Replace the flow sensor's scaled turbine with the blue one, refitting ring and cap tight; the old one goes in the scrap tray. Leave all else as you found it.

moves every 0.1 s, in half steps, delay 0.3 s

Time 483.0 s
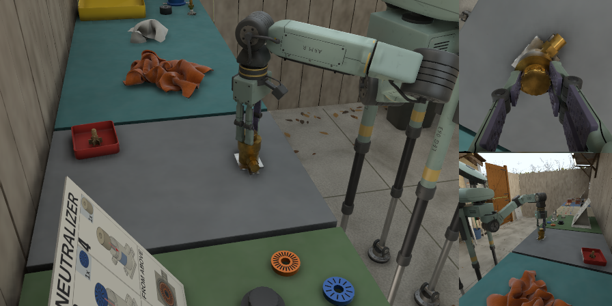C533 R518637479500600500443500418034e603588451

R502500502500596500500
R502500502500608500500
R502500502500610500500
R502500502500608500500
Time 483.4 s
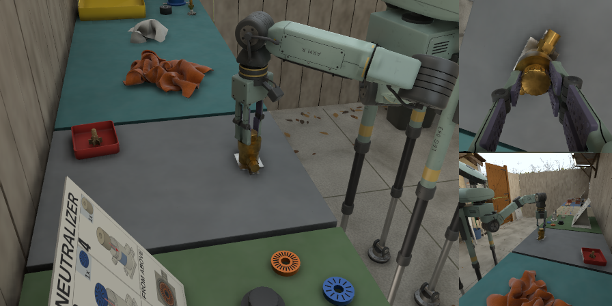C533 R518637478500600500415500447034e601594448

R502500502500610500500e492518495
R502500502500608500500e500500500
R502500502500610500500e502494502
R502500502500610500500e500496502
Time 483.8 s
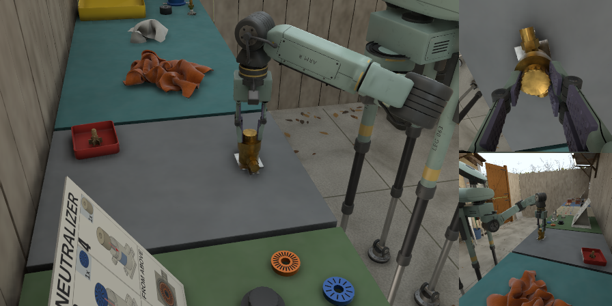C533 R518637478500600500402500521034e598600446

R502500502500612500500e504498500
R504500502500612500500
R504500502498610500500e500500500
R504500502498610500500e498502500
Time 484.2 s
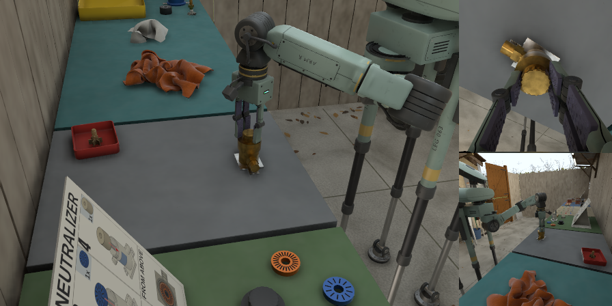C533 R517637478500600500445500584034e599600446

R504500502498608498500e502492502
R502500502498610498500e498496502
R504500502498610498500e502492502
R504500500498610500500e500500500
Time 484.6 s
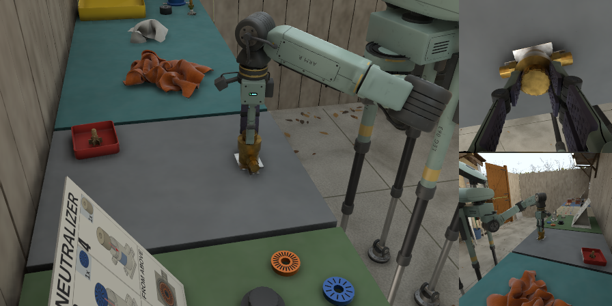C533 R517637479499600500520500598034e599600446

R504500500498608500500e504492502
R502500500498608500500
R502500500498612500500e502498500
R502500500500610500500e502500500
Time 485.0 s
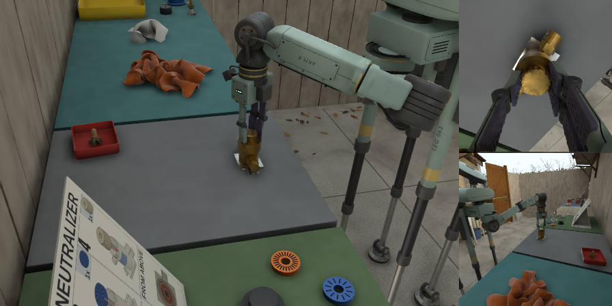C533 R517637479500600500583500556034e599600446

R502500500500608500500e506490503
R502500500500610500500e500500500
R502500500500610500500e504496500
R502500500500608500500e500504498
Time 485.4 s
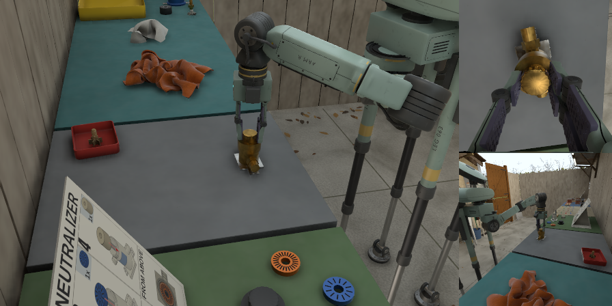C533 R518637479500600500598500481034e599600446

R502500500500608500500e498506498
R502500500500606500500e500502500
R502500500500608500500
R502500500500596500500
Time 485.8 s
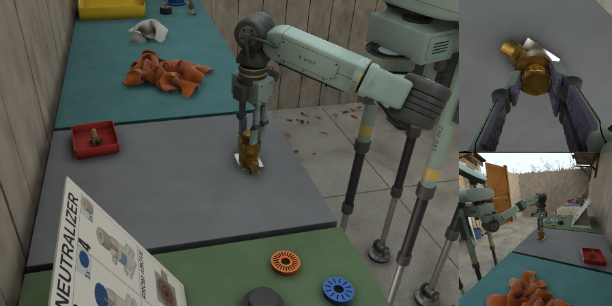C533 R518637479500600500548500412034e599600446

R502500502500578500500
R502500502500548500500
R502500502500520500500
hold
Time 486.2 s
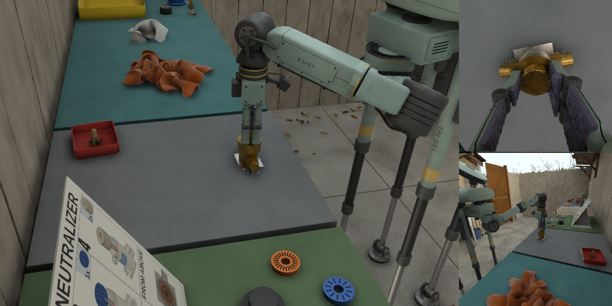C533 R518637479500600500488500401034e597605445

hold
R500500500
hold
hold
